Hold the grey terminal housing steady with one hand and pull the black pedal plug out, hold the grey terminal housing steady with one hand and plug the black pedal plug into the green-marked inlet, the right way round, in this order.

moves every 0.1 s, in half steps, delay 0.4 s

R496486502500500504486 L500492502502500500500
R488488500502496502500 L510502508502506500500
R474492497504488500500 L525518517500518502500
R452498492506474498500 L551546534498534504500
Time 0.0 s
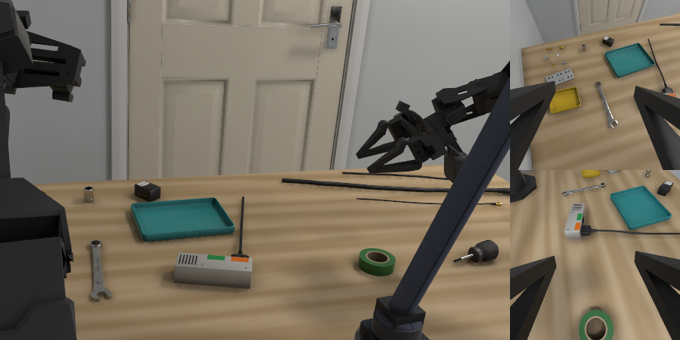C522 R547586487418556491489499599066 L434557440503564577600500496066

R430502489508462496500 L574574549496550506500
R416508487506454494500 L590594560496562506500
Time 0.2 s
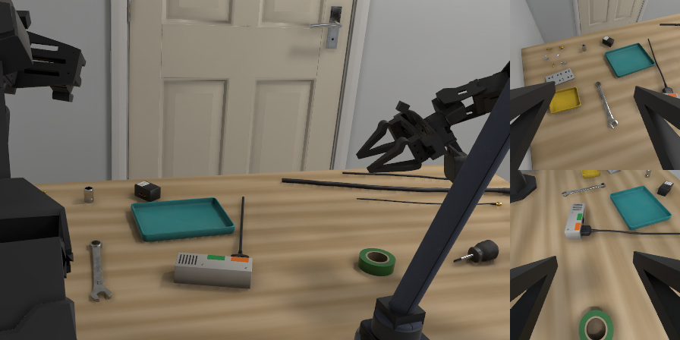C522 R547586487418556491489499599059 L434556440503564577600500496066

R411510485506452492500 L598602562496568506500
R411514483508450492500 L598602560494568504500
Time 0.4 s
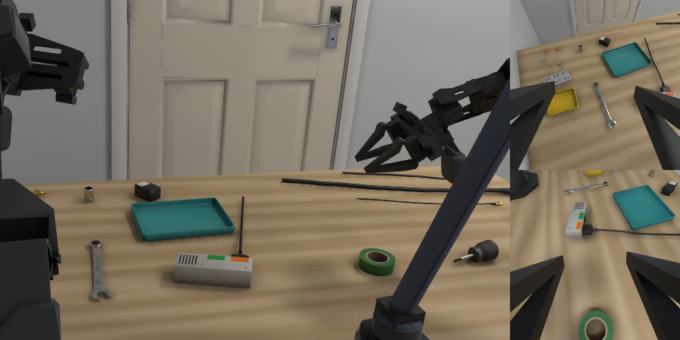C522 R545588486420558487482498598052 L437559442509564576599501488066

R413516483510448492500 L596600558494566504500
R419520483510448492500 L592598552494564504500
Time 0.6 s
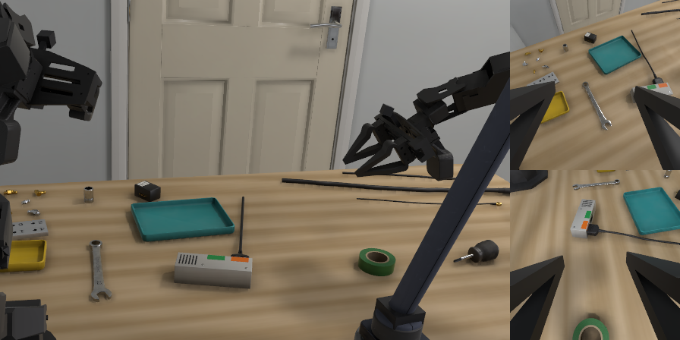C522 R540589485422560481473496596052 L442564445517565574597502476066

R425522483510448490500 L588596547494562502500
R431528483510448490500 L584596541492564502500
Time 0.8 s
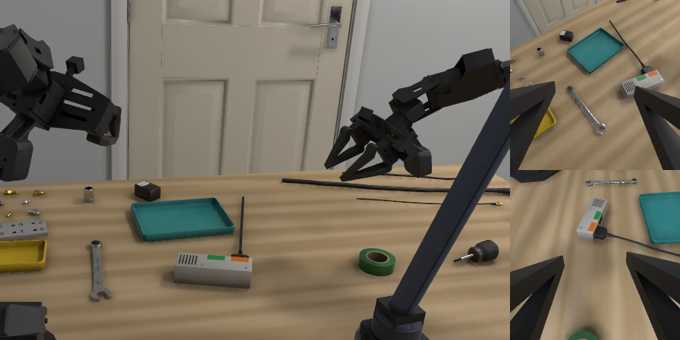C522 R532592483429563469457496590052 L452575451533568566587505452066

R437532480510446492500 L581598539492566502500
R445538478512446492500 L577594537492568502500
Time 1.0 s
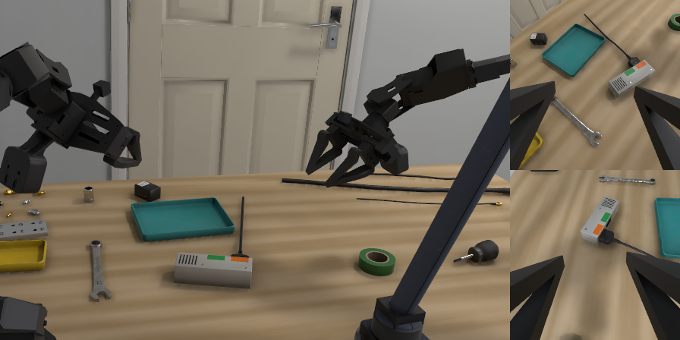C522 R527594482435566463447495585052 L458582454541569559579506439066

R453542478510446492500 L573592533494570502500
R463544479510448492500 L563586526494566502500
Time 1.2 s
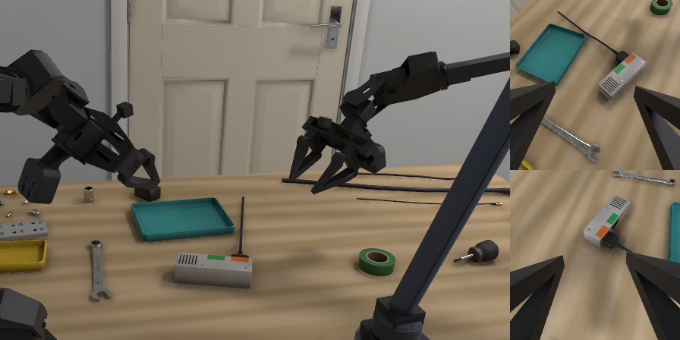C522 R521597481443569455435496576052 L465590458550571549565506425066

R473544481508454494500 L549576520494562504500
R481534483508462496500 L536558513496550502500
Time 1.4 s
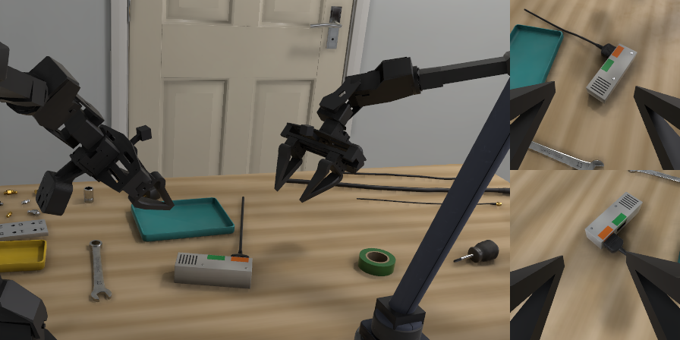C522 R516603479455573448422497563052 L472601461559574533545505411066

R486524487506472498500 L524542509498538502500
R490508490504482500500 L516524507498524500500
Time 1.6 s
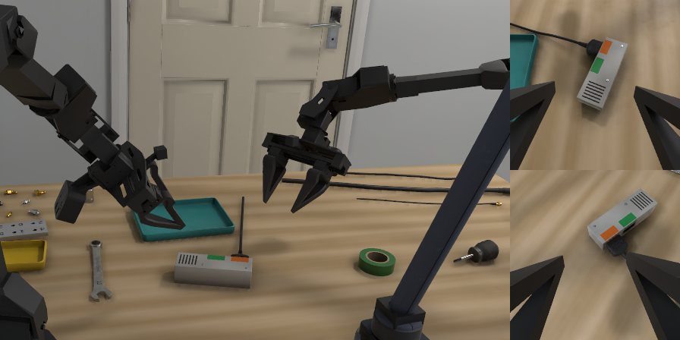C522 R513606478463575445415498553052 L476607462562575523530504405066

R492496496 L510510506500514500500
hold
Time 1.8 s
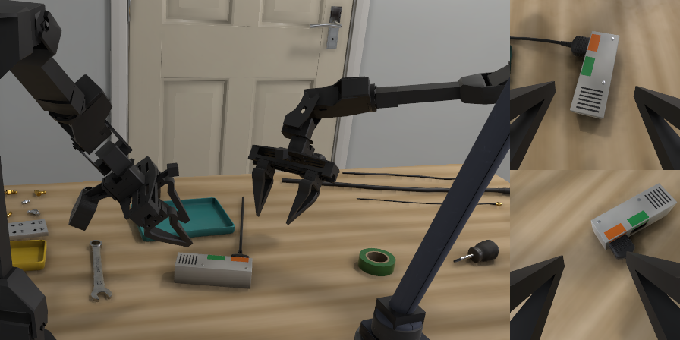C522 R511611476473577443409499542052 L480614463564576510513502401066

hold
R492482500
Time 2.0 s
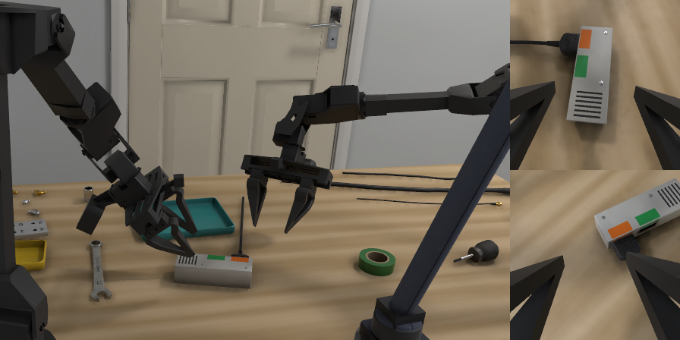C522 R511615475478578442406500535052 L481618463564577503503501400066

L508498508502502500500
L514504511500500500500
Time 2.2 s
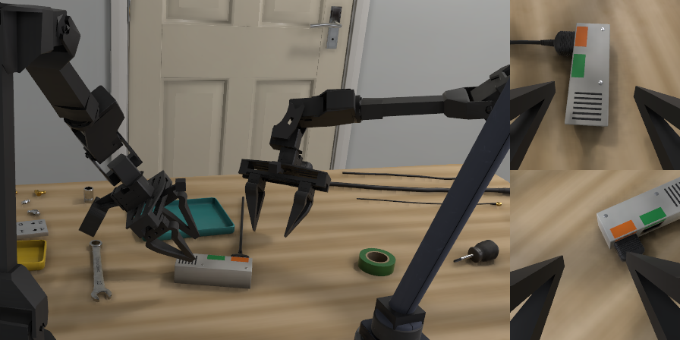C522 R511616475480579442406501533052 L482620463564577500500500400066

L521516515498500500500
L529526517498498500492
L531532517498498500500
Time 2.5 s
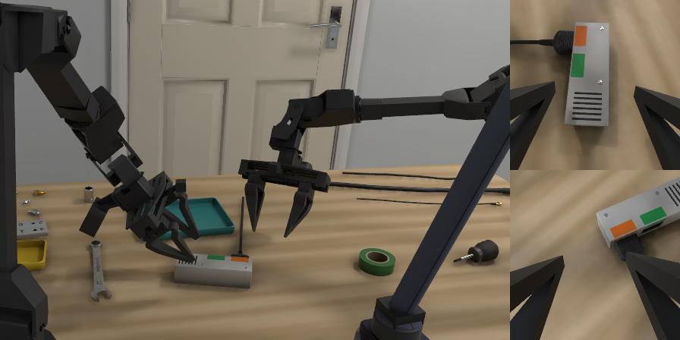C522 R511616475480579442406501533052 L482620463564577499500500400066

L531532515498498500500
L528528513
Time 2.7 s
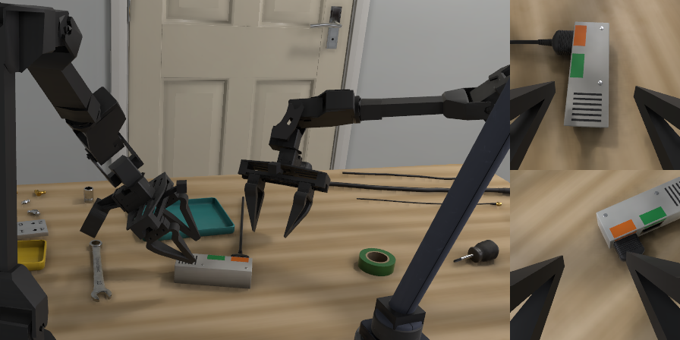C522 R511616475480579442406501533052 L482621463564577498499499400066

L524524511
L520516511
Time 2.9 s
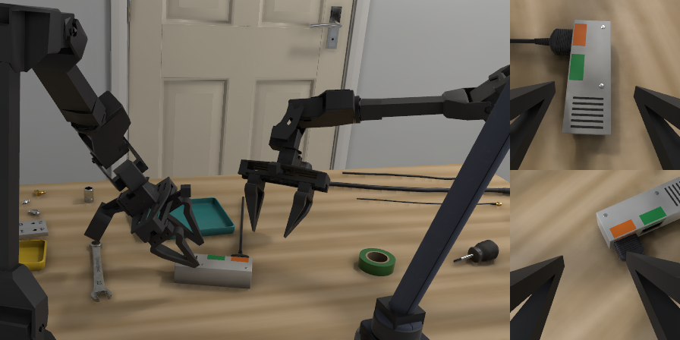C522 R511616475480579442406501533052 L484623464564577497499497400063

L516510511
hold
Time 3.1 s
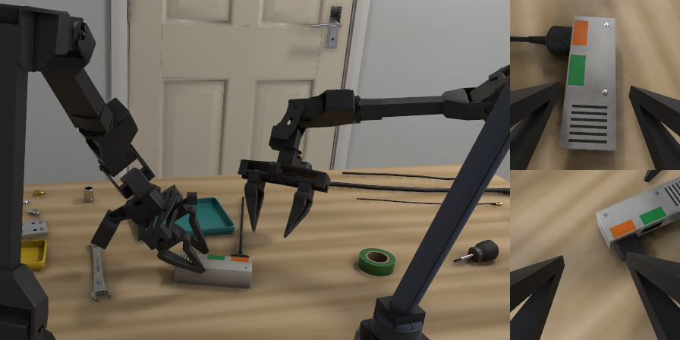C522 R511616475480579442406501533052 L486626464563577496500495400058

L508498508
hold
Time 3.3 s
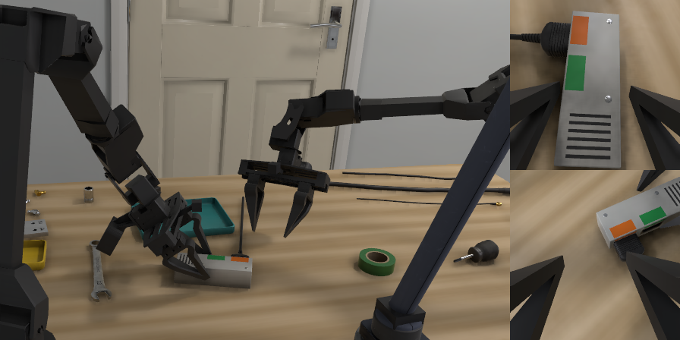C522 R511616475480579442406501533052 L488630464563577496500495400058

L506494508
L506494508504500498460
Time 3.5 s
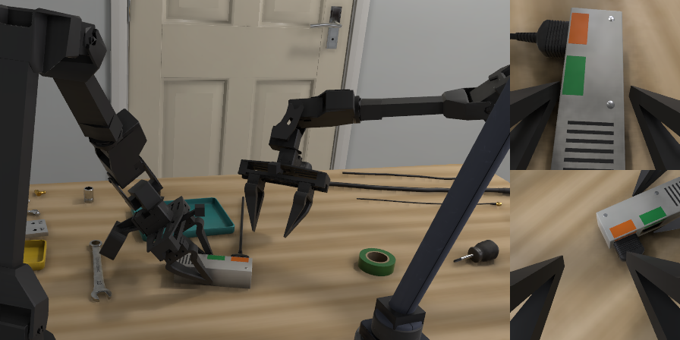C522 R511616475480579442406501533052 L489631464563577496500495400058

L506494508504500498460
L506494508502500498460
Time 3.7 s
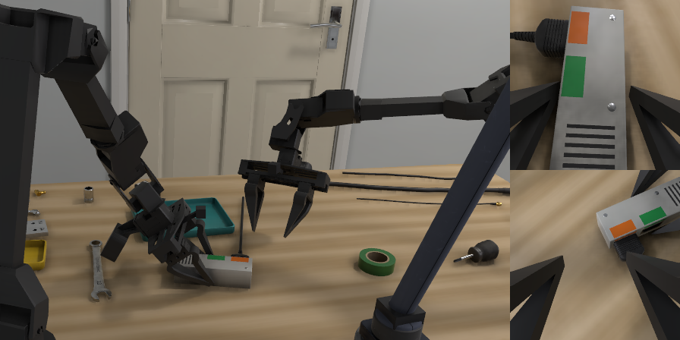C522 R511616475480579442406501533052 L490631465563577496500495400058

L504494506502500500460
L504494506502500500490
L504494506502500500490
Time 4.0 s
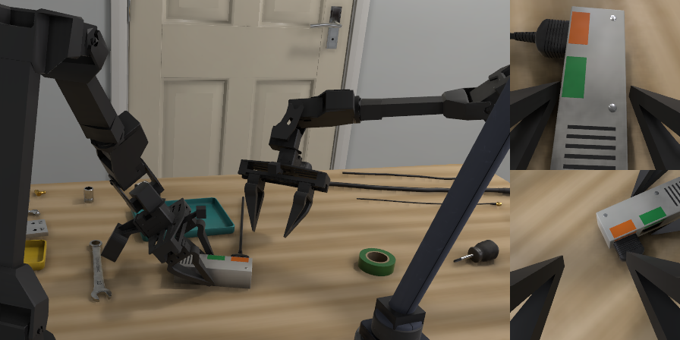C522 R511616475480579442406501533052 L490631465563577496500495400055

L504494506502500500490
hold
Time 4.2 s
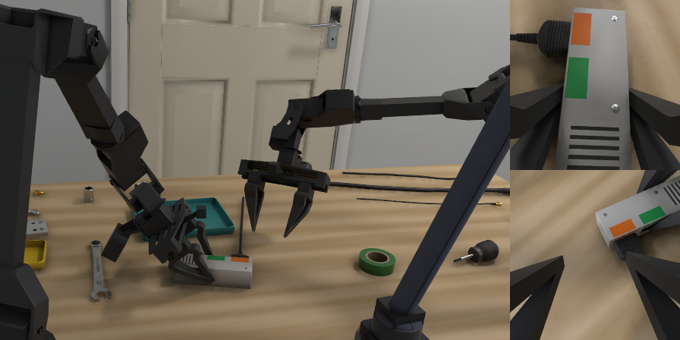C522 R511616475480579442406501533052 L490631465563577496500495400042

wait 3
R494484500502496506500 L510494508502504500500
R494486500502496508500 L516496509502512500500
R494490502502494508500 L524496509502520498500
R494494502500494510500 L530496505502528498500
R494498504500494510500 L536496505502534498500
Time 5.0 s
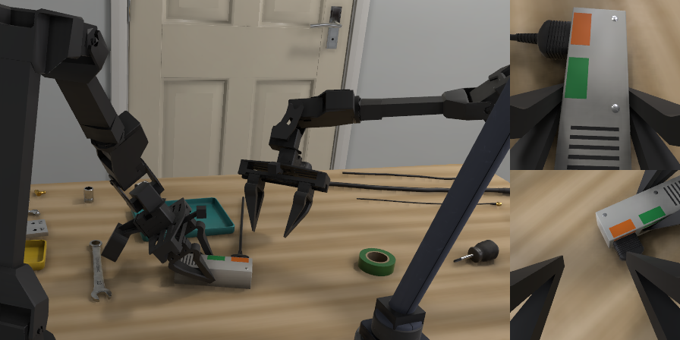C522 R511616475480579442406501533052 L490631465563577496500495400041

R494498504500494510500 L538496503502536498500
R496500506500494508500 L534498503502532500500
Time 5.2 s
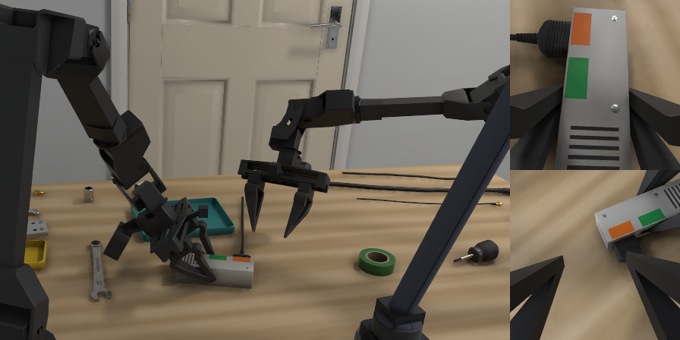C522 R511616475480579442405499531052 L491631465563577494496495400041

R498500506 L528498503502526500500
L518498503502518500500
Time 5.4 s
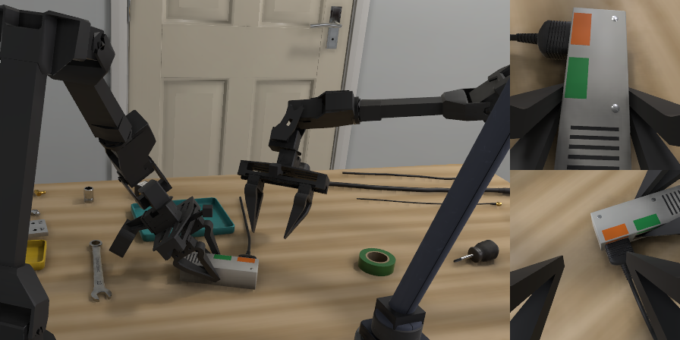C522 R511617475480579442404498529052 L492631466563577490490495401041

R496492502498500504500 L512498500
hold
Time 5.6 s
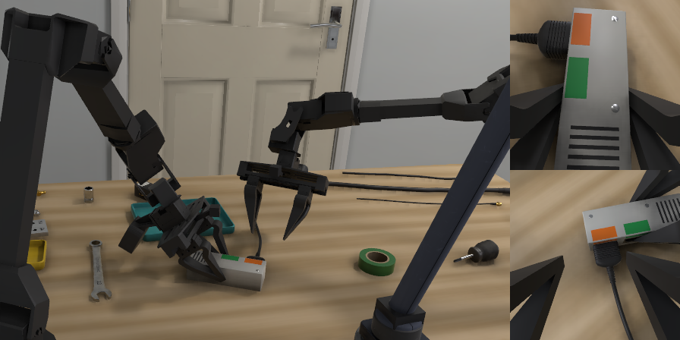C522 R510617475480578441404496527052 L495631466562577484481495402041

R496490502
R496490502
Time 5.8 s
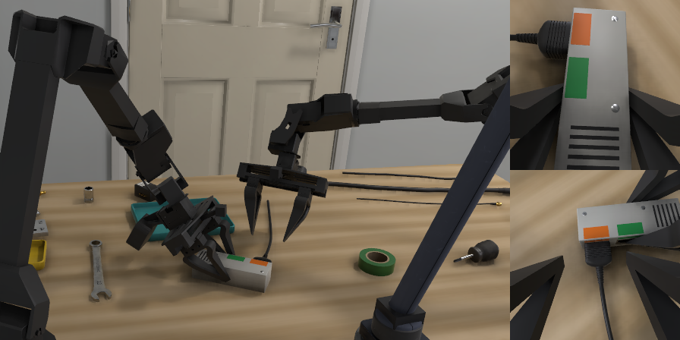C522 R511618476480578441403495526052 L497631466561577481475495403041

R496496500
R494504498
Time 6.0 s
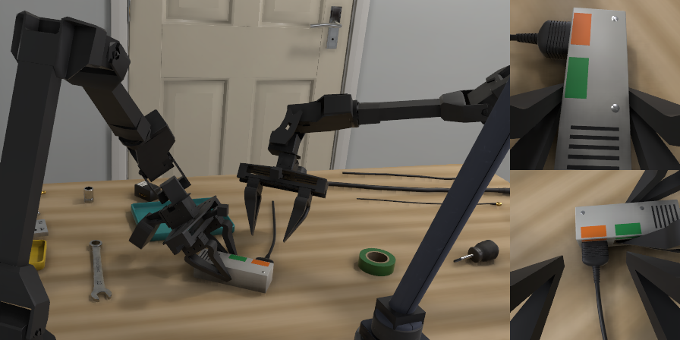C522 R511618476480578441403495526052 L497631466561577480474495404041

R492516494500498502500 L506498500
R490526490500498502494 L504498500
R491528484 L504498500502502500500
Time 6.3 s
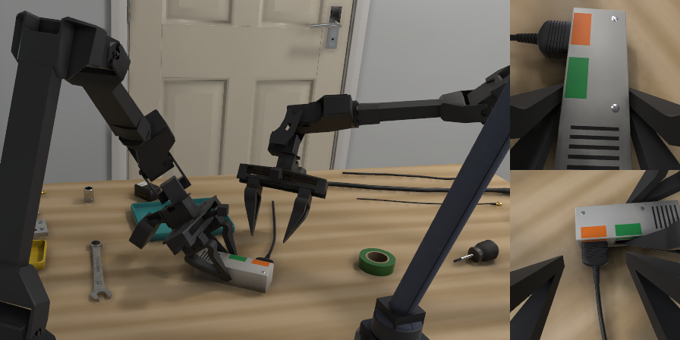C522 R510618476480578441403495525052 L497631466561577480474495404041

R487524481500498506500 L502500500
R489520478498498504500
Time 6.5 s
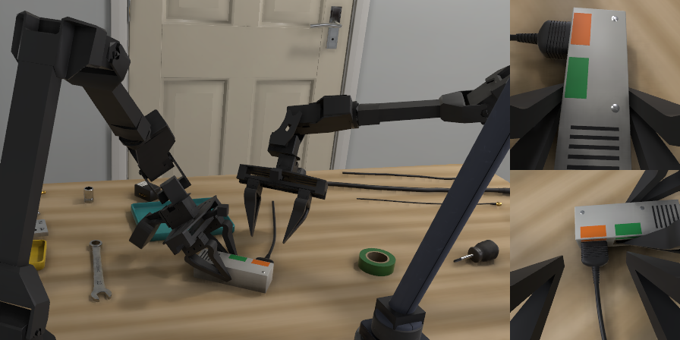C522 R510619476480578441403495526052 L497631466561577480474495404041

R493520480 L500500502500500500500
R495514482
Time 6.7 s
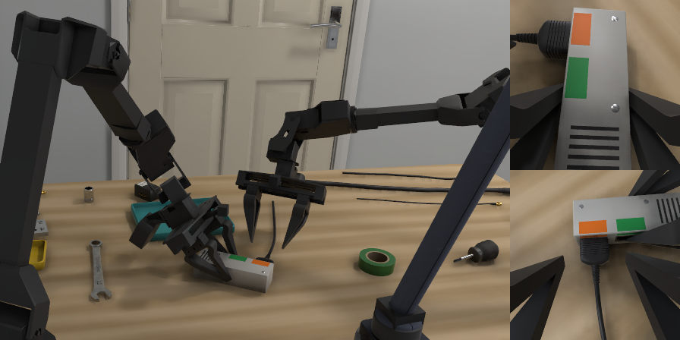C522 R510623475481578440403496525047 L497631466560577479473495404041

R495506486
R496500490
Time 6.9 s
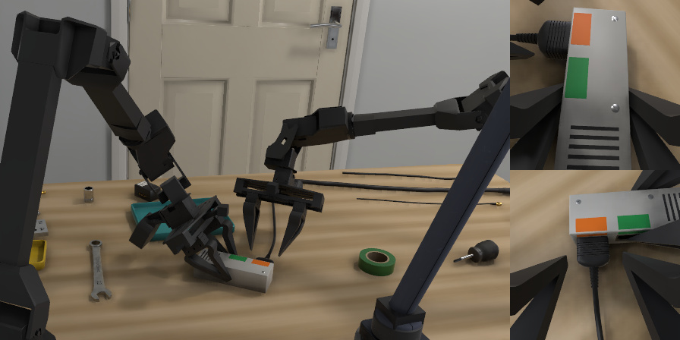C522 R510625474481578441403495525046 L497631466560577479473495404041

hold
hold
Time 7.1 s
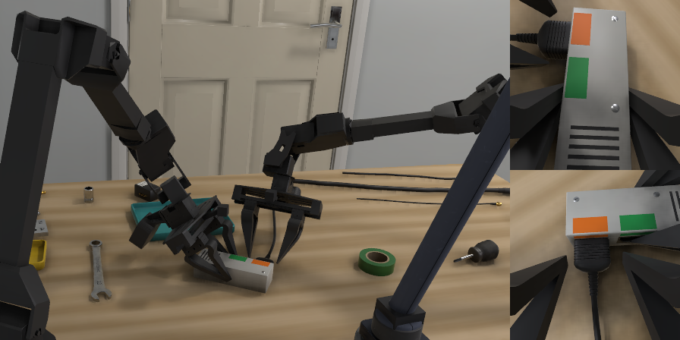C522 R509628473481578440403495524046 L497631466560577479473495404041

R496490496
R496490496498500504460
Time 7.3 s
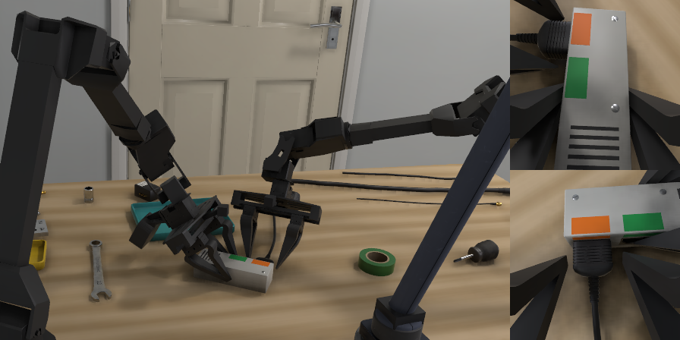C522 R509630472481578440403495524046 L497631466560577479473495404041

R496490496498500504460
R496490496500500502460
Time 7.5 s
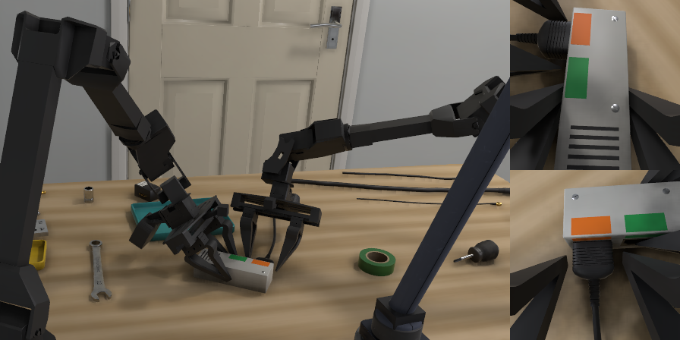C522 R509630472481578440403495524046 L497631466560577479473495404041

R496488498
hold
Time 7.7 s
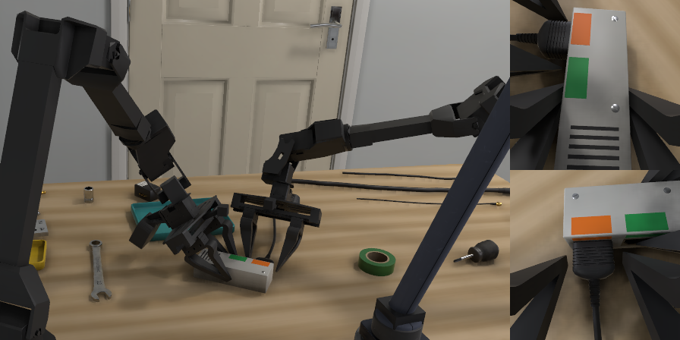C522 R509630472481578440403495524046 L497631466560577479473495404041

hold
R495478532502504504500 L498512488498506502500
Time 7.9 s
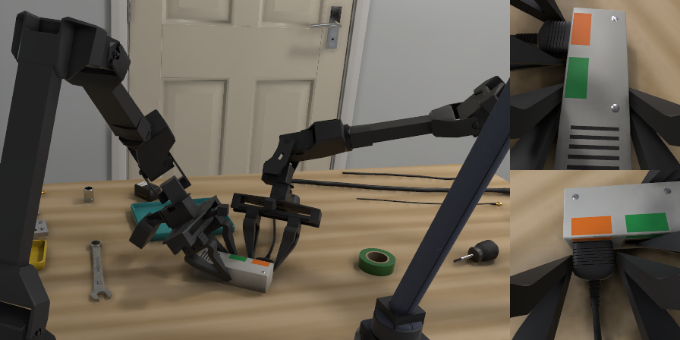C522 R509630471481577440403495524032 L497631466560577479473495404041

R495470566504508506500 L497524474498512504500
R496470602504512506500 L497528464496518506500
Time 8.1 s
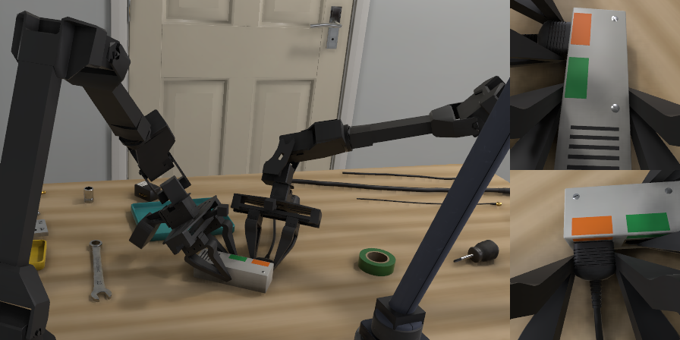C522 R509630471481577440403495524030 L497631466561577479473495404041

R499470634506516506500 L500530454496522506500
R498470646506518506500 L500530452498524506500
R498470650 L500530450
R498468652506522508500 L500530450496524506500
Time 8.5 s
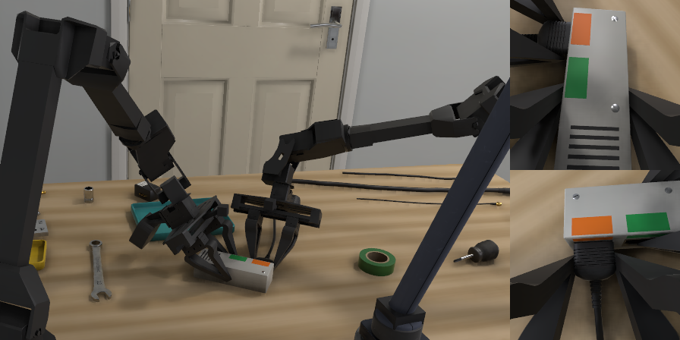C522 R509630471481577440403496524030 L497631466561577479473495404041

R498464650 L498530452
R498452648 L498528456494518506500
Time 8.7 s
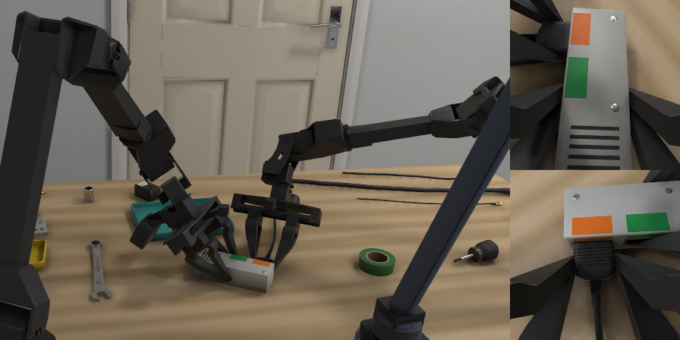C522 R510630472483578439403496523030 L497631466561577479473495404042

R496438608 L495526468494508508500
R491434526 L495526474
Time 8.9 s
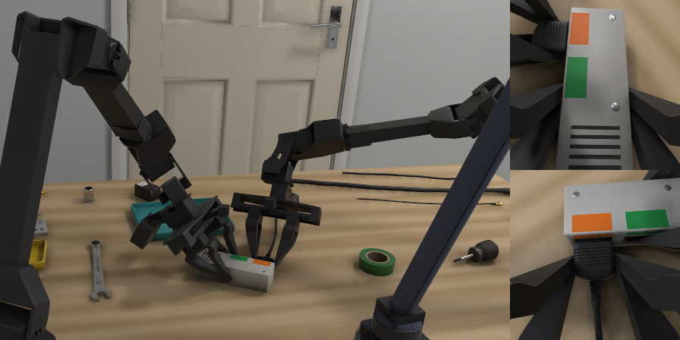C522 R510630473483578439403496522030 L498631466561577480473496404042

hold
R485440483
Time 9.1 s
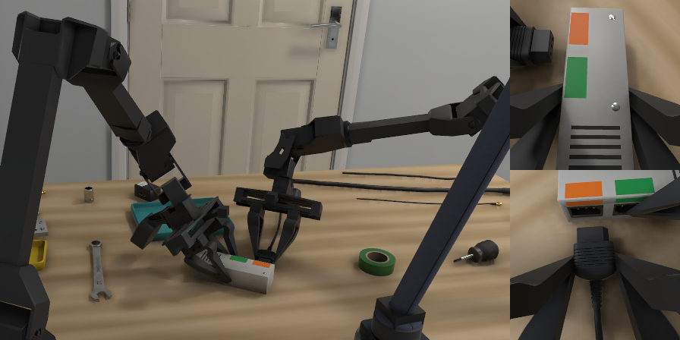C522 R511631483480578441404496527030 L497631465560577478469497405042

hold
hold
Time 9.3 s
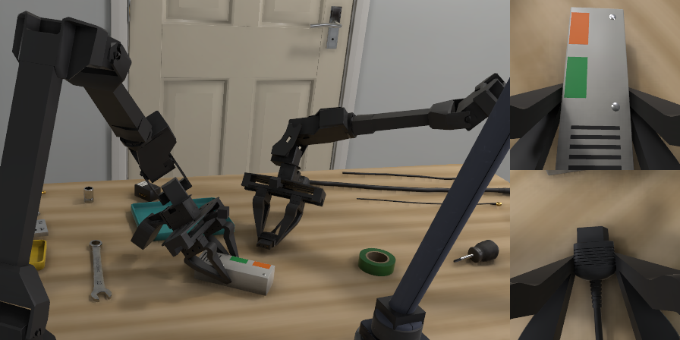C522 R512630494477579443406497534030 L497631465560577478469496405042

L498508490498502502500
L502492502502500498514
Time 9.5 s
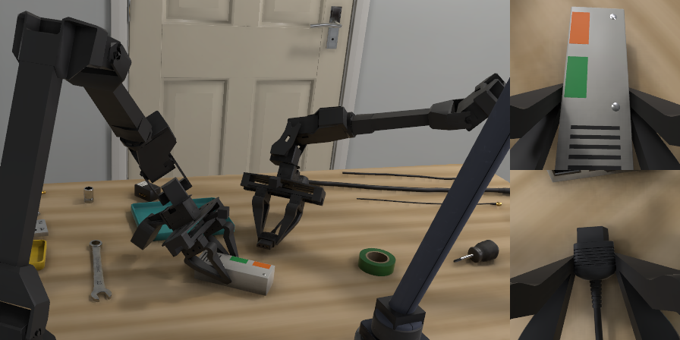C522 R512629491478579442405497532030 L497631465560577478469496405042

L504488506
hold
hold
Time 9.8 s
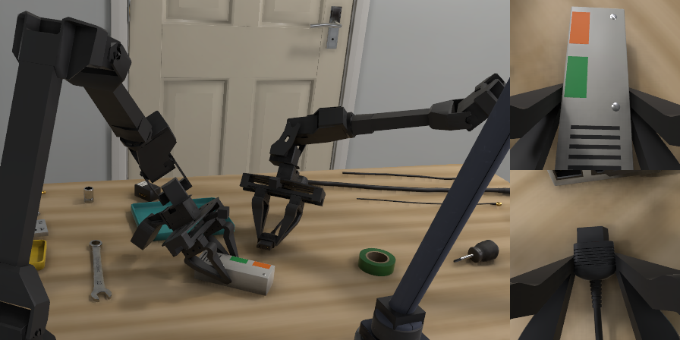C522 R512629491478579442405497532030 L497631465560577478470496405042

hold
hold
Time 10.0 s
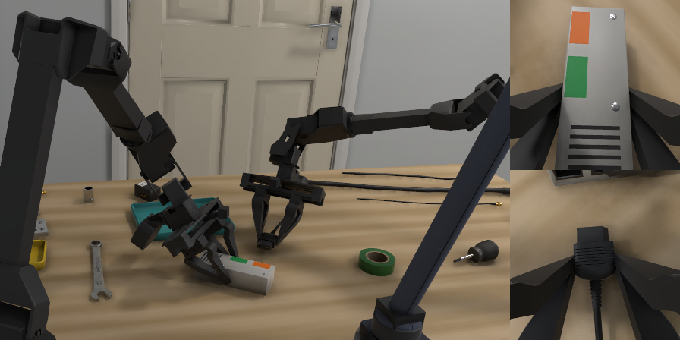C522 R512629491478579442405497532030 L497632465560577477470496405046

R486442503504502512500 L502480510504500498505
R486436501502504512500 L498470510
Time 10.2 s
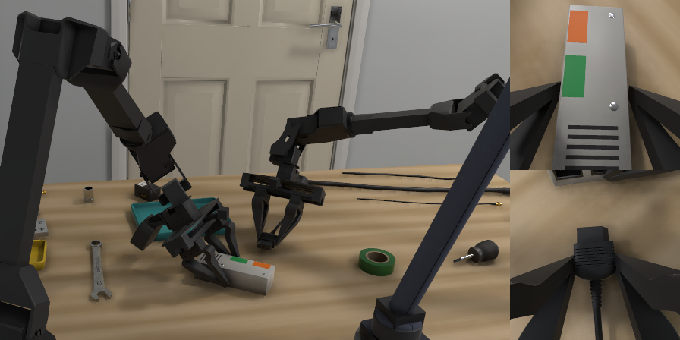C522 R512629491478579442405497532030 L497632465560577477470496405056

R486426497500508512500 L494454512
R486420489497514514500 L487436514508498498500
R489416482495518514500 L485420515514500497500
R487412473493522516500 L485416515524502495500
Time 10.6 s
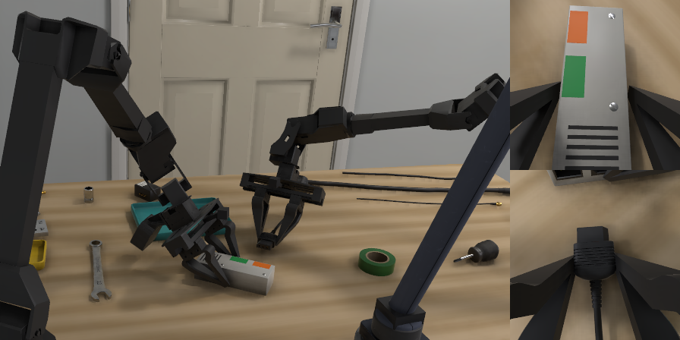C522 R511628491478579442405497532030 L497632464560577477469495405060

R487414465491526518500 L492420510536506491500
R488420459489530520500 L498428504551508488500
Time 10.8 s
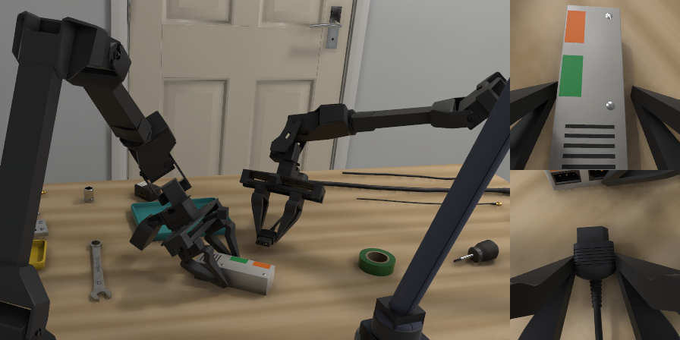C522 R511626491476578442406496534030 L497630464560577476469494405061

R488426455487534520500 L506438502563508484500
R490430456485536519500 L510442502571510483500
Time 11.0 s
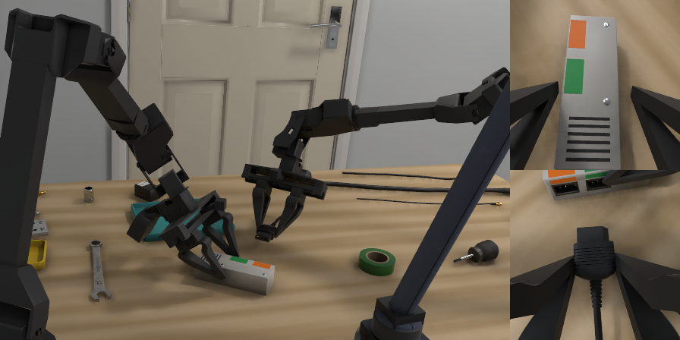C522 R511624490473577443407495538030 L496627465560577477470495405061

R490434456485536519500 L514444501577510481500
R492434456485538521500 L516446499577510479500
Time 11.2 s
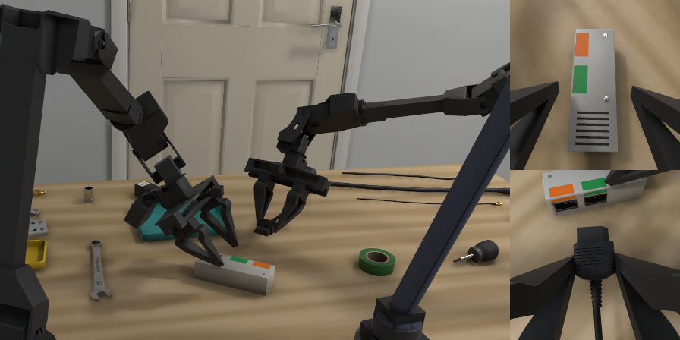C522 R510620488467575443410494544030 L495621465561577482468503405061

R492436456485538521500 L516446499577508479500
R492436456485538521500 L516446497575508479500
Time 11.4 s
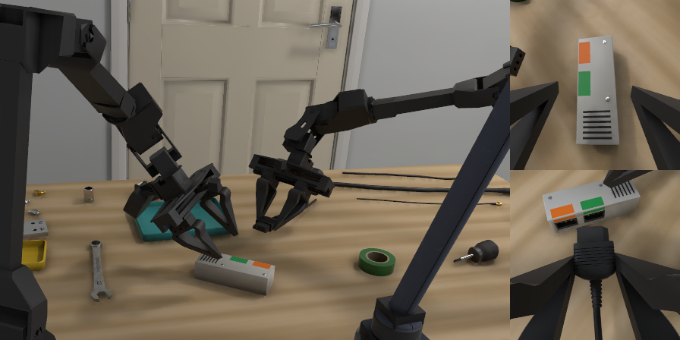C522 R510617485460572444415493552030 L494618465563577492465519408061

R492438458485538519500 L514446497575508477500
R494438460485538519500 L514446497573508477480
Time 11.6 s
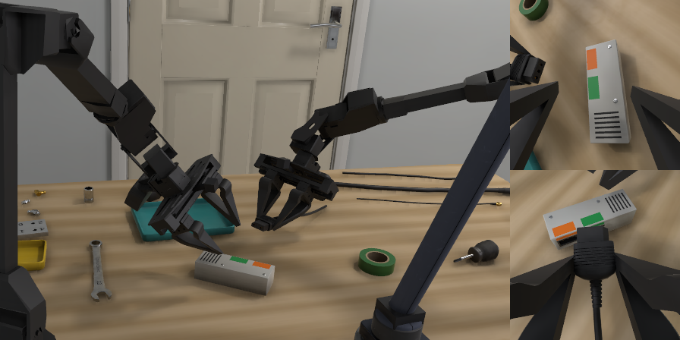C522 R509615481452568445421493560030 L495614465567574505462539416061

R493440464485534517500 L512448496567506477500
R495442468487530518500 L512450496557504478500
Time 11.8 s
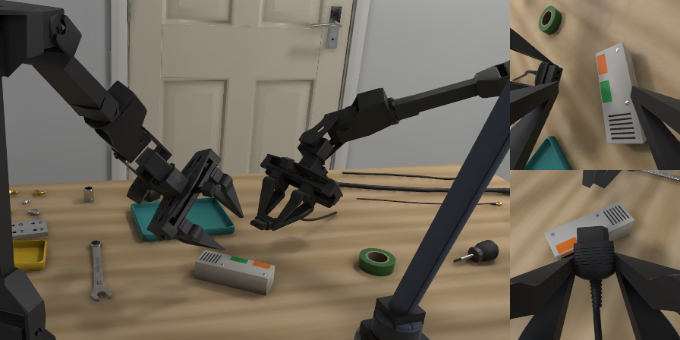C522 R509613478444564448428493569030 L496611465571568517461558428061

R495448476489524514500 L510456496545502482500
R497452484494520512500 L508464498533502485500
